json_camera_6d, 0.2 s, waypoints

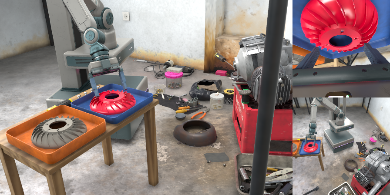R -136 -28 1204, 31 94 -13, 89 -24 39, 106. Base. Camera 952, -6 -91 -42
{"arm": {"position": [-0.136, -0.028, 1.204], "rotation": [-0.336, 0.241, 0.911, 0.889, -0.238, 0.391], "gripper": 0.106}, "base": [0.000, 0.000, 0.000]}

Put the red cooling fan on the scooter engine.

{"arm": {"position": [-0.136, -0.022, 1.207], "rotation": [-0.352, 0.251, 0.902, 0.876, -0.250, 0.412], "gripper": 0.106}, "base": [0.000, 0.000, 0.000]}
